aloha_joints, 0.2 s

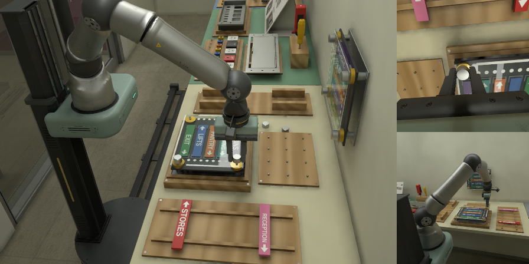R joints 53 47 39 90 -34 55 86, 549 -267 93, 0 0 -100, -100 0 0, 24. Torso joints 538. Base. Camera 608 -1093 786, -15 79 -59, 99 14 -7
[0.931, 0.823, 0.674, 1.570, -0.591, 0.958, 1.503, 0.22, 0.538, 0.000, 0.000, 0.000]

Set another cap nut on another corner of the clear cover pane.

[0.926, 0.820, 0.672, 1.581, -0.592, 0.949, 1.512, 0.00, 0.538, 0.000, 0.000, 0.000]
